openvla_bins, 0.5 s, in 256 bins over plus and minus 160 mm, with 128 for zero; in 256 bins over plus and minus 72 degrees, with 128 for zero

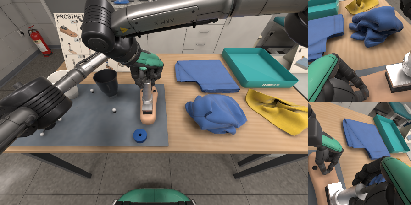R -28 -66 411, 1 65 76, 69 -55 47, 21, tips 16 29 124, 24 64 125, 6 67 125, -10 43 56, -22 42 51. L -27 -55 571, 8 92 39, -98 14 -11, 0, tips 18 -40 124, 18 -51 126, 6 -45 65, -10 -42 57, -22 -42 52. Base. Head 0 42. Camera 1268, 0 -64 -77

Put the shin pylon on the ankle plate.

129 126 127 130 120 120 62 126 108 135 130 139 132 129 140 132 128 128 128 128 128 128 128 128 128 128 128 128 1 128 127 129 128 128 128 128 128 128 128 128 128 128 128 128 128 128 128 128 128
